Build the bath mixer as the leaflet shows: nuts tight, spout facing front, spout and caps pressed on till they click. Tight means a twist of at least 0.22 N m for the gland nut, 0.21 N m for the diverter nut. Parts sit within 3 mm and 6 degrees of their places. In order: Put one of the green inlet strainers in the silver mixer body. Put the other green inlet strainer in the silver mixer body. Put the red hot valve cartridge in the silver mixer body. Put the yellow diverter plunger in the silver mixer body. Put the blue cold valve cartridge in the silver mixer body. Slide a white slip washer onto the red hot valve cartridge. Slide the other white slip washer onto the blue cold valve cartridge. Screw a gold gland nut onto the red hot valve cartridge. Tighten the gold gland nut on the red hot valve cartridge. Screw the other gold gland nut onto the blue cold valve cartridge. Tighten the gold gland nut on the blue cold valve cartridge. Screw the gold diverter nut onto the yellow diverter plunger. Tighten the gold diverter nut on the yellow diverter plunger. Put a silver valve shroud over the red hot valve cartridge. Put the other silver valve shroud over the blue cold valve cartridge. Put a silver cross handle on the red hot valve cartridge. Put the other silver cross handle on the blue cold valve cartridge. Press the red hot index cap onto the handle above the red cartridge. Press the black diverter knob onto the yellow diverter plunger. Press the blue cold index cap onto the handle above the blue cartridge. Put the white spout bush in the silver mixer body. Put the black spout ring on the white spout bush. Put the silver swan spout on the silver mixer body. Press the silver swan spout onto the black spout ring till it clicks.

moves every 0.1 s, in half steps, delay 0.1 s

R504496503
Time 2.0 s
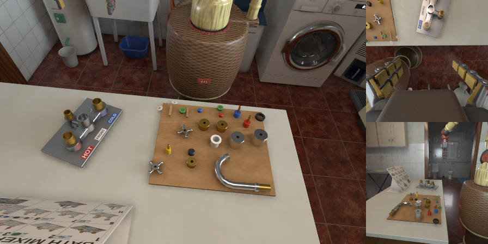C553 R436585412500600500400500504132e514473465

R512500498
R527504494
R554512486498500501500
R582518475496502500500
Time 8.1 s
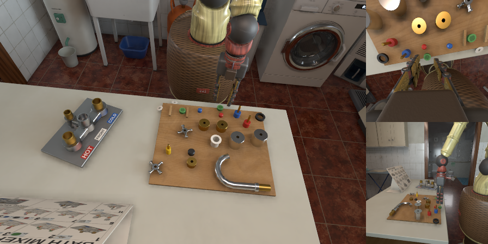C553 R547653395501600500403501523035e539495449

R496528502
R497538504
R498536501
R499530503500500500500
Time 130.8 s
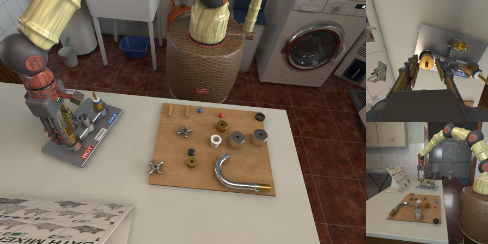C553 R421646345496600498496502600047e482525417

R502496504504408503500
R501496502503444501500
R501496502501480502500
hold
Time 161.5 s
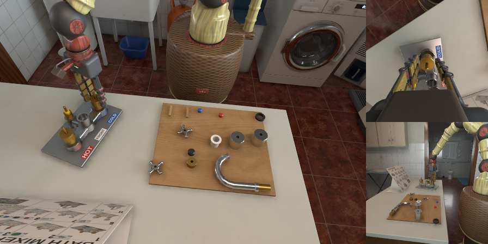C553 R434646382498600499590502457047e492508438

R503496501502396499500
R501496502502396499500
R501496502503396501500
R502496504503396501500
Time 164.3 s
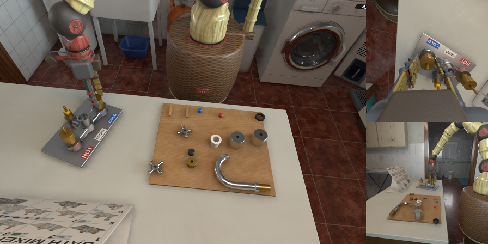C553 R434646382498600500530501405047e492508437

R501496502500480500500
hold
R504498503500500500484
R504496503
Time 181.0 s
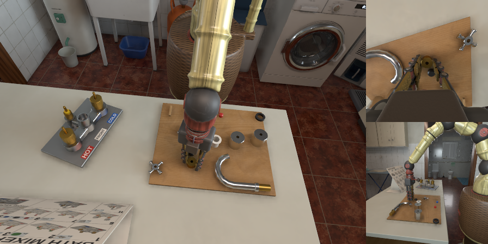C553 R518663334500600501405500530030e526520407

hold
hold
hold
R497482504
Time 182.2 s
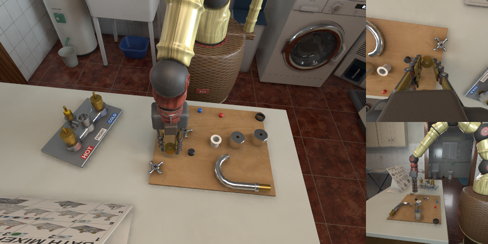C553 R496650341501600500401501484030e518512416

R376468545501422502500
R377468542499422503500
R379466541499422503500
R380466543499422503500
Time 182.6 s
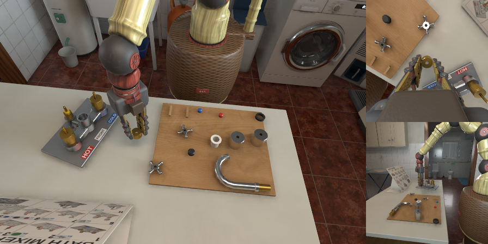C553 R470644350501600500427501432030e507510422

R380466543501422502500
R380468543501422502500
R380466543499422503500
R382468542499422503500
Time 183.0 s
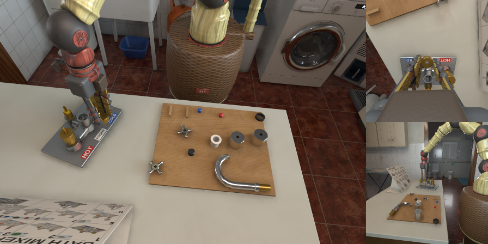C553 R443638359501600500477500403030e497510427

R385468540499424503500
R399472537501434502500
R416476530501444502500
R441484521499458503500
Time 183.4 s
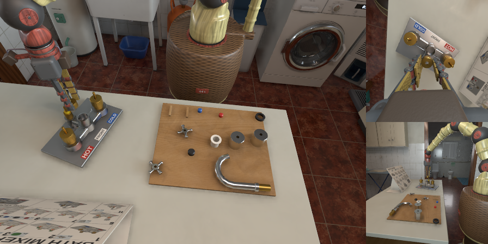C553 R419632367501600500529499404030e486512431

R467494514499474503500
R486502508499488503500
R496510505501496502500
R499508503
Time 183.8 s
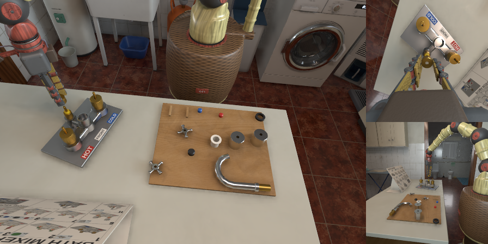C553 R412632369500600500545500411030e481514432

hold
hold
hold
hold
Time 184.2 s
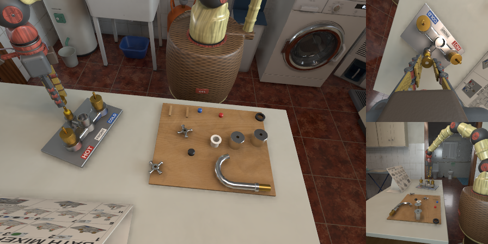C553 R412633369500600500545500411030e481515431

hold
R504496503
R505496502
hold
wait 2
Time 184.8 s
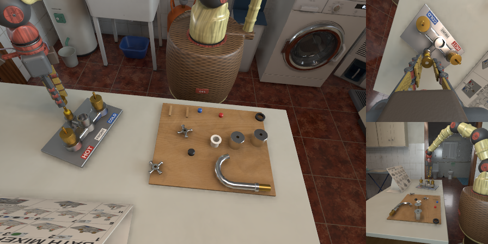C553 R412633369500600500545500411030e481515431

R501504502
R501512502501500497500
R501522502
R500526500
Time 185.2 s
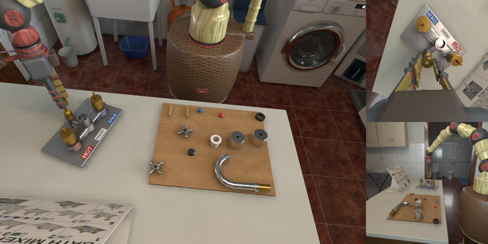C553 R412635369501600500545500411030e480516430

R503520501
R504510503
hold
R502498504
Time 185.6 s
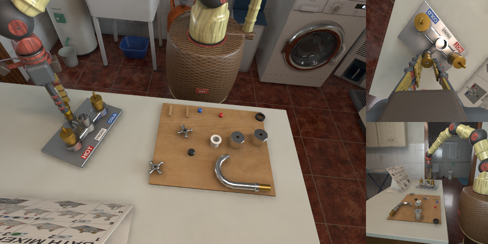C553 R412640369501600500545500411030e479518429

hold
hold
hold
R501498502
R501500502
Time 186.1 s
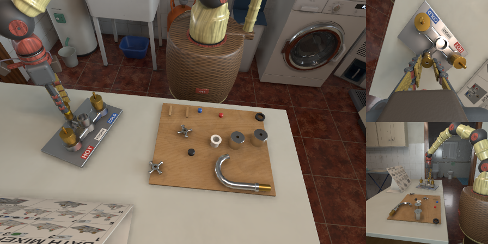C553 R412640369501600500545500411030e479518429

R501502502
R501504502
R502506504
R502508504
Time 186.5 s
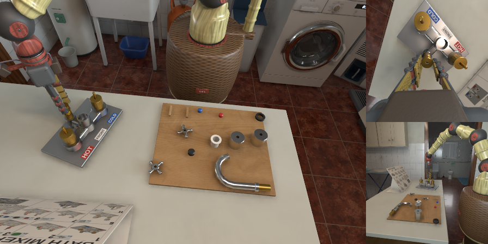C553 R412641369501600500545500411030e478519429

R502508504
R501506502
R501506502
R504506503
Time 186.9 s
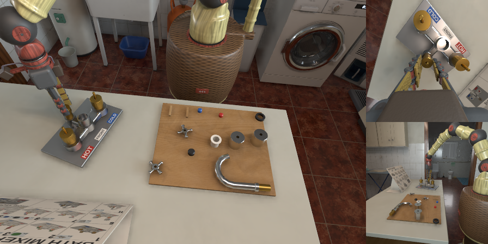C553 R412644369501600500545500411030e477520428

R504508503
R503506501
hold
hold
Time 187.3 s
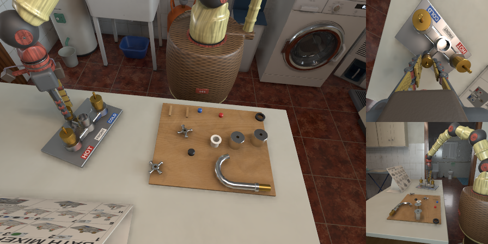C553 R412646369501600500545500411030e477521428

R501504502
R501506502500508500500
R501506502500546500500
R501508502501588502500
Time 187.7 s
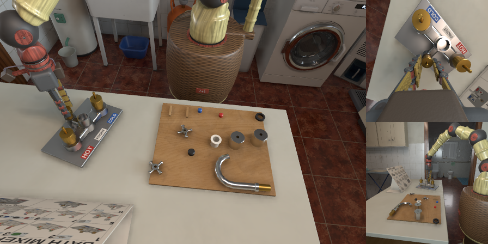C553 R412646369501600500543500410030e477521428

R501506502503606501500
R501506502503610501500
R501506502503612501500
R501506502501612502500
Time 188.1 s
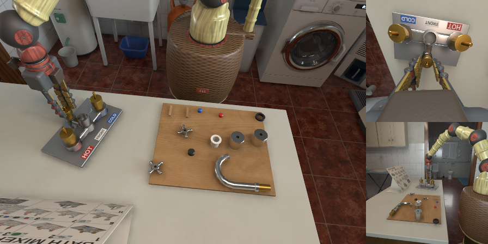C553 R412646369501600500473501404030e477521428

R501506502503612501500
R501506502503612501500
R501506502503612501500
R501506502501612502500
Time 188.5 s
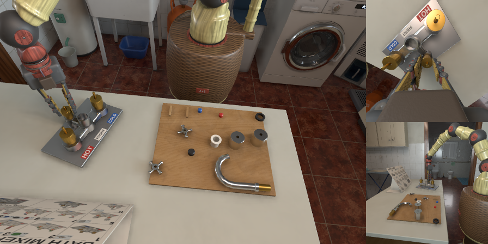C553 R412646369501600500411501455030e477521428

R501506502501612502500
R501506502503612501500
R501506502503612501500
R501506502501612502500
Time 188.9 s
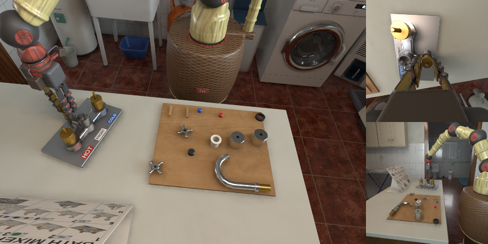C553 R412646369501600500407501536030e477521427

R501506502501612502500
R501506502503612501500
R501506502504612503500
R501504502504612503500
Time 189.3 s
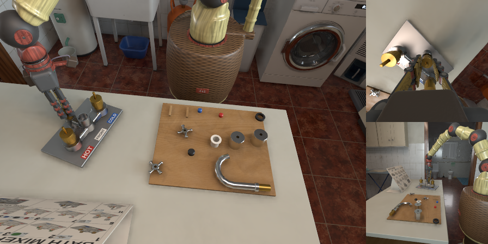C553 R412646369502600500464501593030e476521428

R501504502501612502500
R501504502501612502500
R501504502503612501500
R501504502503612501500
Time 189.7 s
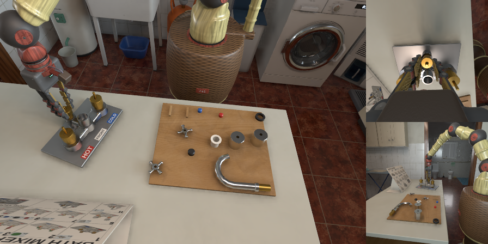C553 R412646369501600500544500590030e477521428

R501504502503612501500
R501504502503612501500
R501504502503612501500
R501504502503612501500
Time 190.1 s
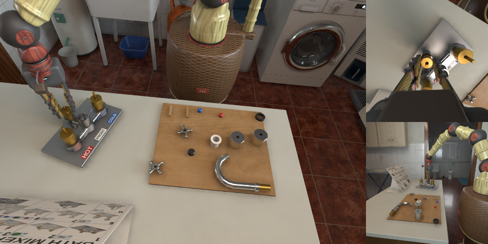C553 R412646369501600500596499528030e477521428

R501504502502612499500
R501504502500604500510
R501504502500566500509
R501504502500526500500
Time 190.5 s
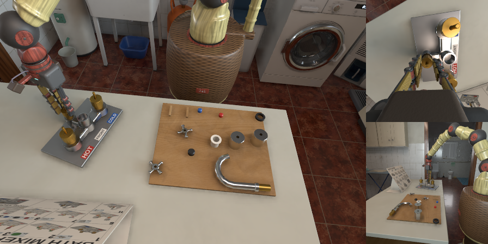C553 R412646369501600500590499457030e477521428

hold
hold
hold
R505492504500492500500
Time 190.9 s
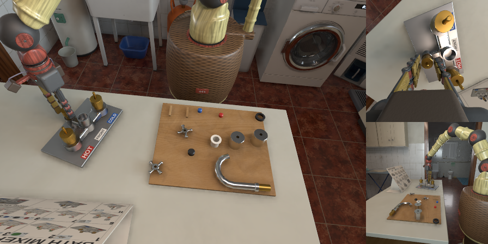C553 R411648368501600500580499440039e476522427

R505492504500456500500
R502496504500418500500
R501496502498400501500
R503498501497396499500
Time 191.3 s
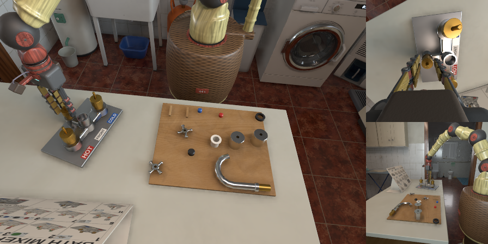C553 R412647369501600501595499468039e477521427

R503496501499396498500
R502496504499396498500
R501496502497396499500
R501496502498396501500
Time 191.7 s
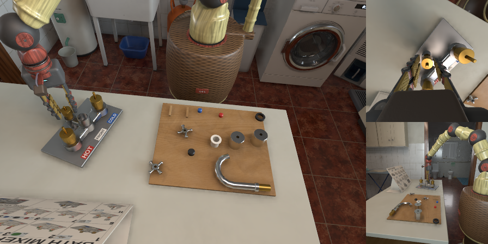C553 R412647369501600501590498544039e477521427

R504496503498396501500
R504496503499398498500
R501496502499398498500
R501496502500396500500
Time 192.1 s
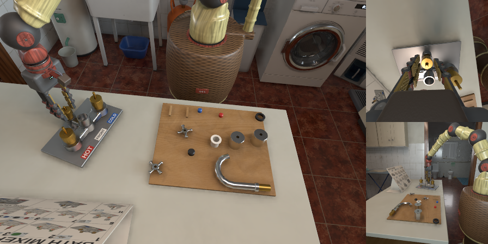C553 R412647369501600500533499595039e477521428

R501496502498396501500
R504496503497396499500
R504496503499396498500
R501496502500396500500
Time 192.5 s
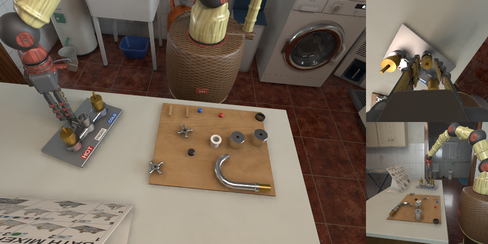C553 R412647369501600500456500590039e477521428

R501496502498396501500
R503496501497396499500
R504496503499396498500
R501498502500396500500
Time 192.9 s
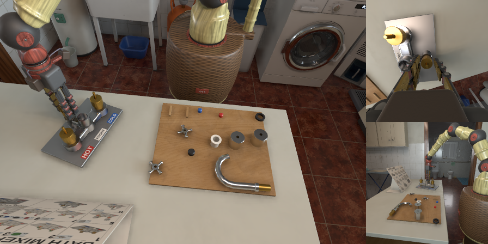C553 R412647369501600500406501533039e477521428

R501496502498398501500
R501496502497398499500
R502496504499396498500
R504496503500396500500
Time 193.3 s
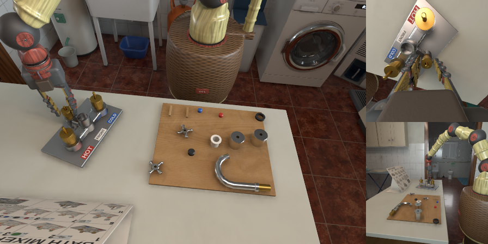C553 R412647369501600500410501457039e477521428

R503496501498396501500
R503496501497396499500
R502496504497396499500
R501496502497396499500
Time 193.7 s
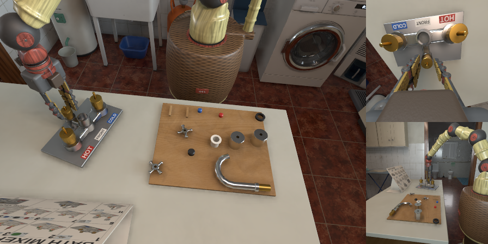C553 R412647369501600501466501406039e477521427

R501496502500396500500
R503496501500404500500
R503496501500440500500
hold
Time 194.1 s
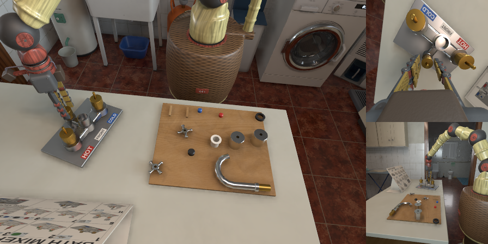C553 R412647369501600501541500409039e477521427

hold
R502496504497500499485
hold
R502496504500500500500
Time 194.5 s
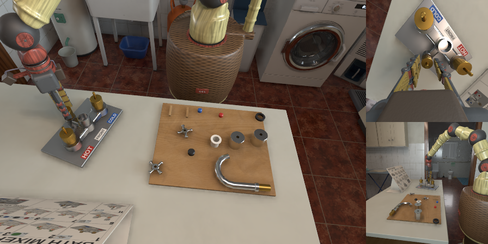C553 R412647369501600501549500413039e477521428

R503496501
hold
hold
hold
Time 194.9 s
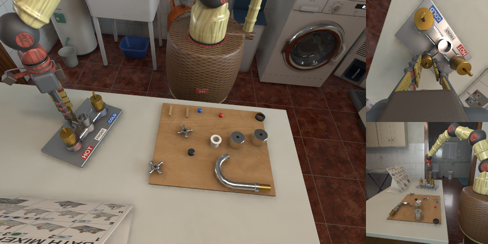C553 R412647369501600501549500413030e477521427

R502496504500500500492
hold
hold
hold
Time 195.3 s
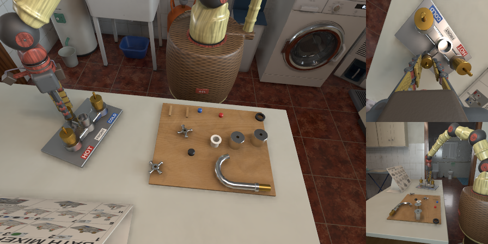C553 R412647369501600500549500413030e477521428

hold
hold
R502496504501544502500
R502496504501588502500
R502496504503604501500
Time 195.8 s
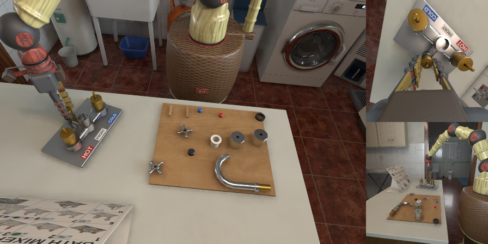C553 R412647369501600500529500404030e477521428

R502496504503604501500
R502496504503604501500
R502496504503604501500
R502496504503604501500
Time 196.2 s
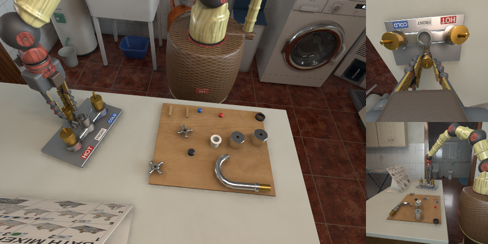C553 R412647369501600500453500412030e477521428

R501496502504604500500
R501496502504604498500
R501496502502604499500
R501496502502604499500
